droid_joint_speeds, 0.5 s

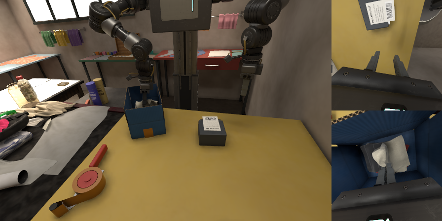R joints 82 11 -125 97 -61 -20 64, 468 -151 939, 12 -12 -99, -92 -38 -7, 3. L joints 95 42 -121 100 -63 -1 42, 507 340 1050, 0 0 -100, -97 25 0, 40. Torso joints 945. Base. Camera 1167 187 1366, -80 -25 -54, -25 97 -8

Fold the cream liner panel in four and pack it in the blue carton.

[-0.13, -0.03, -0.02, -0.24, 0.17, -0.12, -0.18, 0.99, 0.00, 0.00, 0.00, 0.00, 0.00, 0.00, 0.00, 0.64, -0.001, 0.000, 0.000, 0.000]
